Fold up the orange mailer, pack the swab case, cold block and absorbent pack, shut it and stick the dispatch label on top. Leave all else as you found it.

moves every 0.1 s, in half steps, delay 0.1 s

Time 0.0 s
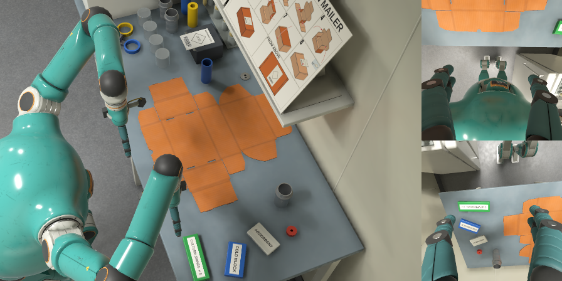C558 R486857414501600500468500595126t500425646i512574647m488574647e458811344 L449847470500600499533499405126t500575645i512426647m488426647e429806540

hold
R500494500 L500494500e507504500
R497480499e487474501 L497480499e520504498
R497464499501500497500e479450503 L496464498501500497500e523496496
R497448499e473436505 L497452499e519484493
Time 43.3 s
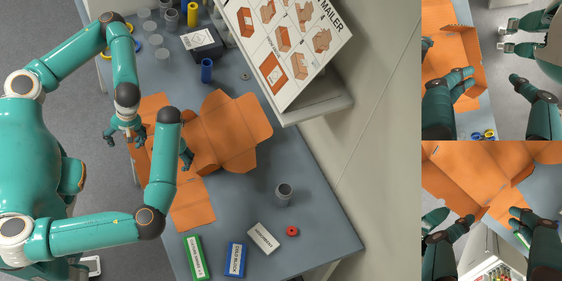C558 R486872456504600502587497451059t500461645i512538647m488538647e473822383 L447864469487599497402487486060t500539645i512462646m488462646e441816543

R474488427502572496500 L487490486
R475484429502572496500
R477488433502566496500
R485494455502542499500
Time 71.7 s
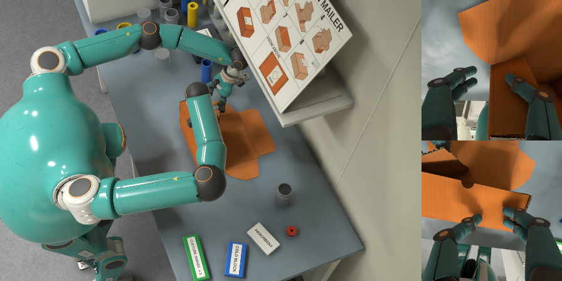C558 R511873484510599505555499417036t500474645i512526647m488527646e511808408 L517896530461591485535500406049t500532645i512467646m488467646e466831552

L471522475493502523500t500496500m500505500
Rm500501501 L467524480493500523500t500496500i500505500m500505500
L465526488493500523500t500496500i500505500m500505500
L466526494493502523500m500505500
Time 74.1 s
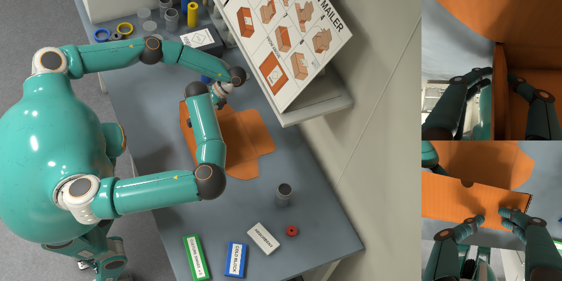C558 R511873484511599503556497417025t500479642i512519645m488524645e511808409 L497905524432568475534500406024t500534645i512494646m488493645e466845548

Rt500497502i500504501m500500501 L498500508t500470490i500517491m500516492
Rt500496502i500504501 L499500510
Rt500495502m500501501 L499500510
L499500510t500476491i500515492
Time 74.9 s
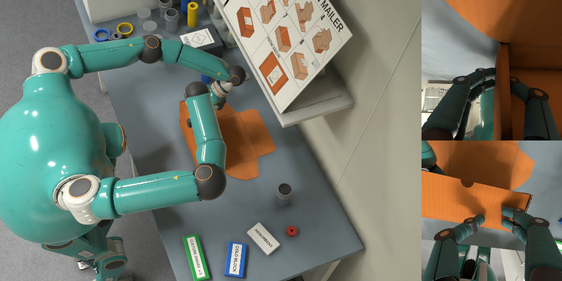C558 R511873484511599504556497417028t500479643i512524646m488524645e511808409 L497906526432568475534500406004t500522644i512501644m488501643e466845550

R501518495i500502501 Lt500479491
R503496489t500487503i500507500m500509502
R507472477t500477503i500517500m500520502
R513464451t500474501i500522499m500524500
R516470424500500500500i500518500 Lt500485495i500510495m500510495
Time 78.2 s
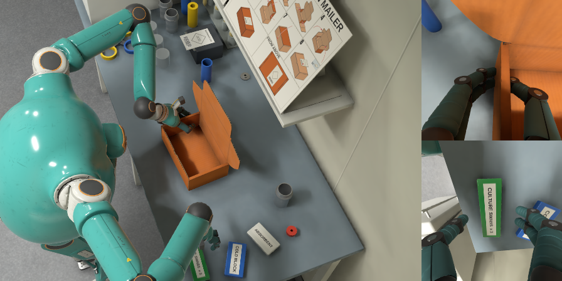C558 R506897399500600500597500526083t500449645i512549646m488549646e472812338 L499905521562573530544500410004t500522644i512501645m488501645e454831570

Lt500483494i500512494m500514492
L500500500t500484494i500511494m500513492
hold
R499502498
Lt500482493i500512493m500514492
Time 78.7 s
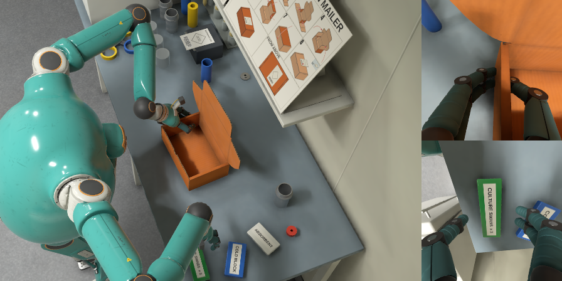C558 R506898398500600500597500526083t500449645i512549646m488549646e472812338 L499905521562573530544500410004t500522645i512501645m488501644e454831570

Lt500480492i500514492m500516491
Lt500477490i500515491m500518489
L500500500501500497500t500483494i500509495m500512493
L499502498504500491500t500489496i500505497m500509495
L500504496507500484500t500490497i500505498m500508496
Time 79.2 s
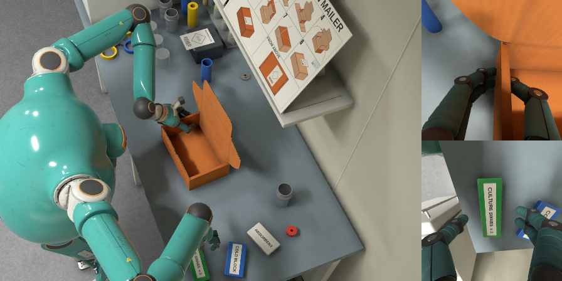C558 R506898398500600500597500526083t500449645i512549646m488549646e472812338 L499905520564571531544500410004t500522645i512501645m488501644e455832570

L500504496509500481500t500491497i500506497
L500502496509500481500t500496499i500503499m500504498
L500504496509500481500t500496499e521508469
L500506496508498482500m500504498e524500463
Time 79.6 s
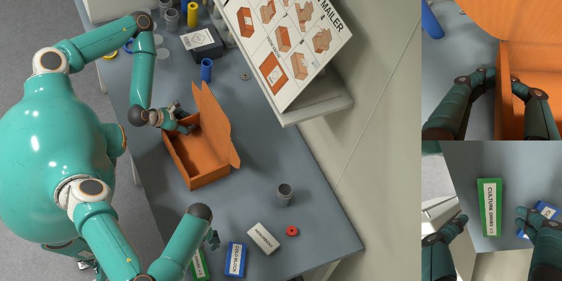C558 R506898398500600500596500526083t500449645i512549646m488549646e472812338 L499906520572559535543500410006t500524645i512500646m488502644e458836565

R500500500 Lt500494498
L502506499504500495500m500504498
hold
Lt500494499m500504499
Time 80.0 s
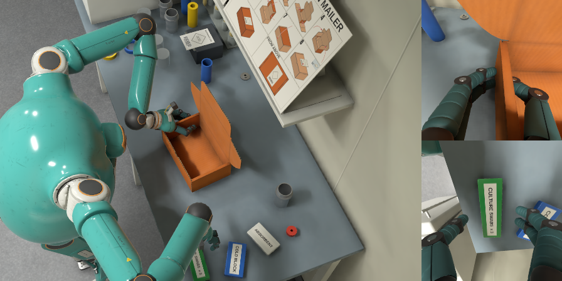C558 R506898398500600500596500526083t500449645i512549646m488549646e473812338 L499905519575557535543499410006t500524645i512501646m488502644e459835563

L501506502504498495500
hold
hold
R500498500
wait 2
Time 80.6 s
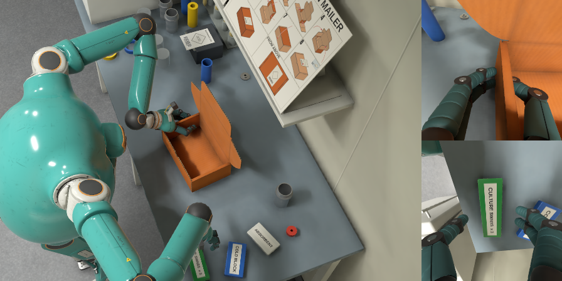C558 R506897398500600500597500526083t500449645i512549646m488549646e472812338 L499905519574557535543499410006t500524646i512501646m488502644e459835563

hold
R503500501 L501508502e511506484
L501510502505498493500e516502476
L501510502507498491500e517502474
L501512502e514504473
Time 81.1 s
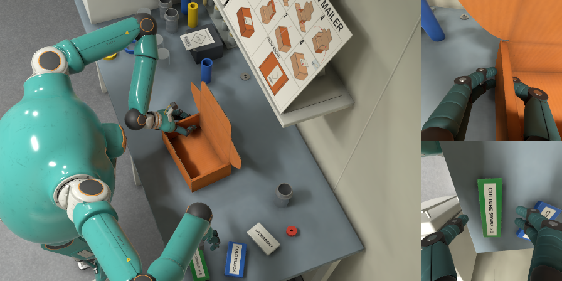C558 R506897398500600500597500526083t500449645i512549646m488549646e472812338 L499905519575556535544499410006t500524646i512501646m488502644e461833561

R500500500 L501514502507498491500e516508472
L501514502508498490500e516510472
Lt500494498m500501500e515516475
L501514502
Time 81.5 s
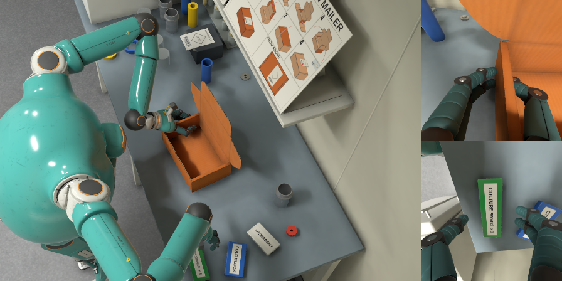C558 R506897398500600500596500526083t500449645i512549646m488549646e472812338 L500905519575555535543499410006t500524645i512501646m488501645e462830559

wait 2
Lt500496499i500502499
Lt500499500i500501500m500501500
Lt500501500i500499500m500499500
Lt500502500i500498500m500498500
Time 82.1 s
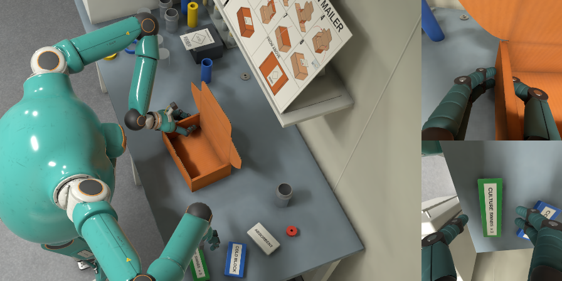C558 R506897398500600500597500526083t500449645i512549646m488549646e472812338 L500905519575556535543498410008t500524646i512500646m488500645e462830559

Lt500503500i500496500m500496500
L498514501t500504500i500495500m500495500
Lt500511500i500481500m500480501
Lt500519500i500474500m500476501
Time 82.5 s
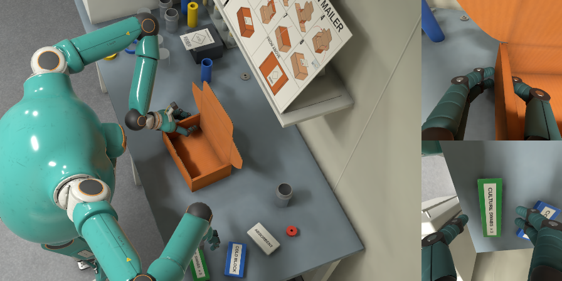C558 R506897398500600500597500526083t500449645i512549646m488549646e472812338 L500905519576555535543498410020t500530646i512493646m488493646e462830559

Lt500522500i500470501m500472502
Lt500514500i500475501m500475501
Lt500505500i500484500
Lt500498499m500491499
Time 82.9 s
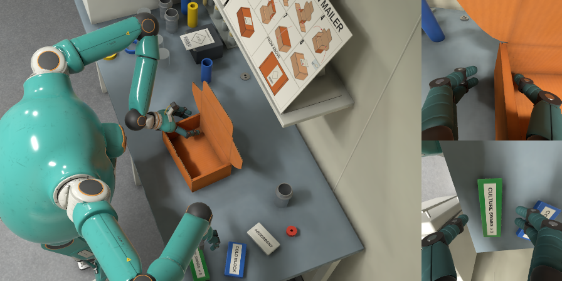C558 R506897398500600500597500526083t500449645i512549646m488549646e472812338 L500905519576555535543498410070t500549646i512462647m488462647e462830559

Lt500495499
Lt500494500e514516476
hold
Le517508469
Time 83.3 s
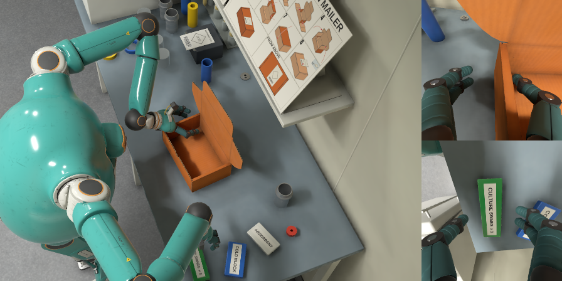C558 R506897398500600500596500526083t500449645i512549646m488549646e472812338 L500905519576555535543498410068t500543645i512459647m488459646e462829559

L496510500509498495500
L496492500504498502500e508482486
L493468500498500513500
L488442500497506527500
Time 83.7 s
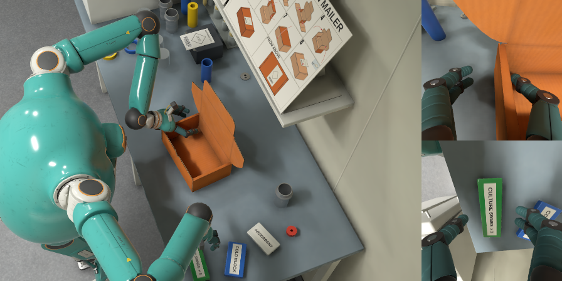C558 R506898398500600500597500526083t500449645i512549646m488549646e472812338 L499903519572560535544500410067t500543646i512459647m488459646e462823559

L479432500496512541500
L472430503494518550500e434404550
L466430501495522554500
L454432504497532550500
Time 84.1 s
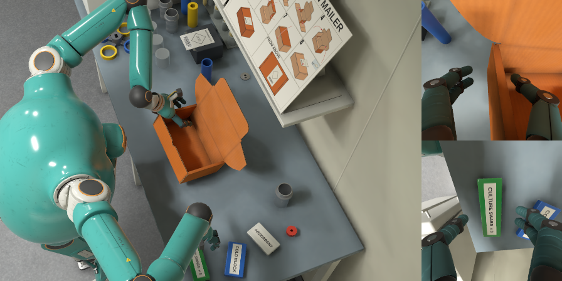C558 R506897398500600500597500526083t500449645i512549646m488549646e472812338 L493888519551582525531510405067t500542646i512459647m488459646e450803568

L445432505500542544500
L438438509502548543500
L441446509502546543500
L458462515492532546500
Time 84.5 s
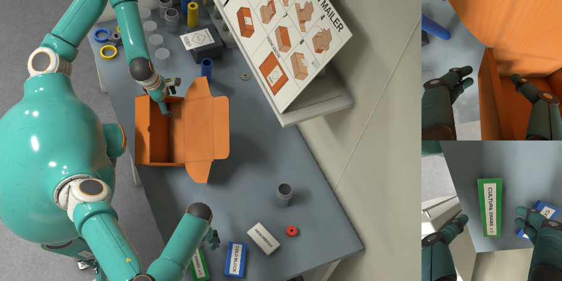C558 R506897398500600500597500526083t500449645i512549646m488549646e472812338 L480875521529595513495515401067t500542646i512459647m488459646e433791575

L480482526484518549500
L495502547482508541500
L503516561487502526500e473526530
L502514543494500513500
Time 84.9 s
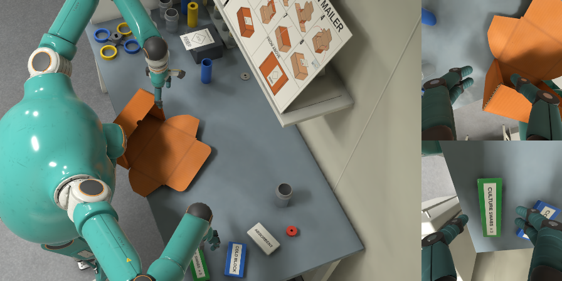C558 R506897398500600500596500526083t500449645i512549646m488549646e472812338 L477874529502600501485501401067t500542646i512459647m488459646e427795582

L500506516
hold
hold
hold
